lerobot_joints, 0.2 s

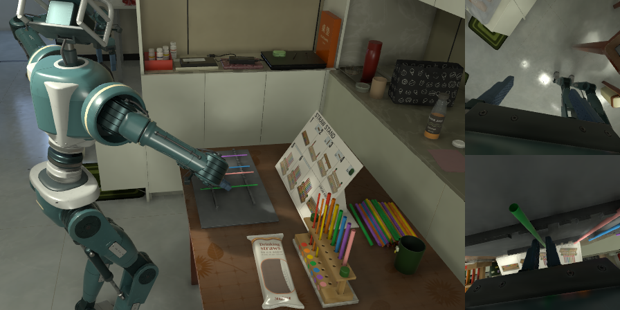R joints 52 44 -98 107 3 -85 -64, 465 -250 787, 66 -38 -65, 50 86 1, 14. L joints 1 103 9 110 106 -95 21, 353 441 1096, 0 0 -100, 0 -100 0, 110. Torso joints 422. Base. Camera -463 -1267 1766, 58 63 -52, 75 -66 4
{"right_j1.pos": 52.1, "right_j2.pos": 43.6, "right_j3.pos": -98.4, "right_j4.pos": 107.0, "right_j5.pos": 3.2, "right_j6.pos": -85.0, "right_j7.pos": -64.1, "right_grip.pos": 12, "left_j1.pos": 1.4, "left_j2.pos": 102.9, "left_j3.pos": 9.1, "left_j4.pos": 109.6, "left_j5.pos": 105.8, "left_j6.pos": -95.4, "left_j7.pos": 21.2, "left_grip.pos": 100, "t1.pos": 422.5, "forward.pos": 0.0, "left.pos": 0.0, "turn_left.pos": 0.0}

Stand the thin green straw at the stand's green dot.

{"right_j1.pos": 52.0, "right_j2.pos": 43.6, "right_j3.pos": -98.4, "right_j4.pos": 106.8, "right_j5.pos": 3.1, "right_j6.pos": -84.8, "right_j7.pos": -64.0, "right_grip.pos": 12, "left_j1.pos": 1.4, "left_j2.pos": 102.9, "left_j3.pos": 9.1, "left_j4.pos": 109.6, "left_j5.pos": 105.8, "left_j6.pos": -95.4, "left_j7.pos": 21.2, "left_grip.pos": 100, "t1.pos": 422.5, "forward.pos": -0.1, "left.pos": -0.1, "turn_left.pos": 0.0}
